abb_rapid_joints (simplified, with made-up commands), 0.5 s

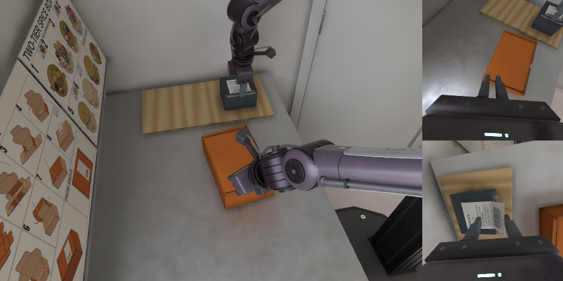R joints 86 61 -106 84 -74 -7 114, 489 -425 974, 0 -14 -99, 2 99 -14, 50. L joints 104 17 -135 86 -12 9 -77, 586 -32 1024, 26 -55 -80, -91 -42 0, 12. Torso joints 866. Base. Camera 693 387 1653, -7 -65 -75, -99 16 -5
T_ROB_R: MoveAbsJ [86.4,61.1,-105.7,83.6,-74.1,-7.0,113.9], v10, fine, tool0;
T_ROB_R: g_MoveTo 50.4;
T_ROB_L: MoveAbsJ [103.8,17.2,-135.1,86.5,-12.0,9.3,-77.2], v10, fine, tool0;
T_ROB_L: g_MoveTo 12.0;
Set_torso [866.2];
Set_base [0.0,0.0,0.0];

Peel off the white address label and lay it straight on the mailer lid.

T_ROB_R: MoveAbsJ [86.2,61.0,-105.8,83.1,-73.7,-7.0,113.4], v20, fine, tool0;
T_ROB_R: g_MoveTo 1.0;
T_ROB_L: MoveAbsJ [103.6,16.8,-135.0,85.9,-12.1,9.6,-77.0], v10, fine, tool0;
Set_base [0.0,0.1,0.0];
